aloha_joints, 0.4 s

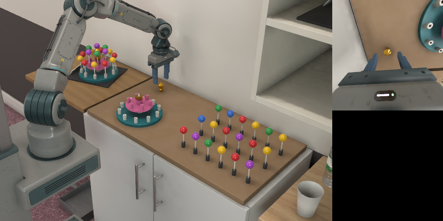R joints -31 46 -44 87 35 61 68, 634 36 85, 0 0 -100, -100 -2 0, 56. Torso joints 459. Base. Camera -565 -1136 976, 61 58 -53, 69 -72 1
[-0.542, 0.811, -0.760, 1.513, 0.607, 1.063, 1.187, 0.51, 0.459, 0.000, 0.000, 0.000]

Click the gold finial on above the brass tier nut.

[-0.533, 0.827, -0.749, 1.518, 0.618, 1.043, 1.180, 0.51, 0.459, 0.000, 0.000, 0.000]
